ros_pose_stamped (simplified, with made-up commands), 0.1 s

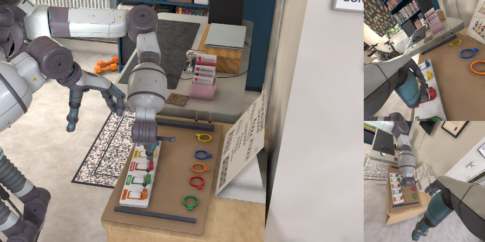R 477 -341 524, 0 0 -100, 72 70 0, 119, tips 21 -14 152, 30 130 154, 6 130 155. L 587 66 90, -1 12 -99, 12 -99 -12, 0, tips 24 -47 132, 28 -67 135, 9 -56 78. Camera 739 -1412 1230, -2 84 -55, 100 4 3
right_pose: {position: {x: 0.4765, y: -0.3413, z: 0.5237}, orientation: {x: -0.388, y: -0.922, z: 0.000, w: 0.001}}
right_gripper: {position: 0.1190}
right_thumb: {thumb_x: 0.0213, thumb_y: -0.0136, thumb_z: 0.1519}
right_index: {index_x: 0.0299, index_y: 0.1296, index_z: 0.1536}
right_middle: {middle_x: 0.0058, middle_y: 0.1303, middle_z: 0.1545}
left_pose: {position: {x: 0.5871, y: 0.0660, z: 0.0902}, orientation: {x: -0.997, y: -0.059, z: 0.003, w: 0.059}}
left_gripper: {position: 0.0000}
left_thumb: {thumb_x: 0.0242, thumb_y: -0.0465, thumb_z: 0.1323}
left_index: {index_x: 0.0276, index_y: -0.0671, index_z: 0.1346}
left_middle: {middle_x: 0.0088, middle_y: -0.0562, middle_z: 0.0781}

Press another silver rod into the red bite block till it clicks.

right_pose: {position: {x: 0.4765, y: -0.3413, z: 0.5237}, orientation: {x: -0.388, y: -0.922, z: -0.001, w: 0.001}}
right_thumb: {thumb_x: 0.0212, thumb_y: -0.0135, thumb_z: 0.1519}
right_index: {index_x: 0.0300, index_y: 0.1295, index_z: 0.1536}
right_middle: {middle_x: 0.0057, middle_y: 0.1302, middle_z: 0.1545}
left_pose: {position: {x: 0.5872, y: 0.0660, z: 0.0842}, orientation: {x: -0.997, y: -0.059, z: 0.003, w: 0.058}}
left_thumb: {thumb_x: 0.0250, thumb_y: -0.0509, thumb_z: 0.1304}
left_index: {index_x: 0.0287, index_y: -0.0639, index_z: 0.1328}
left_middle: {middle_x: 0.0089, middle_y: -0.0556, middle_z: 0.0787}
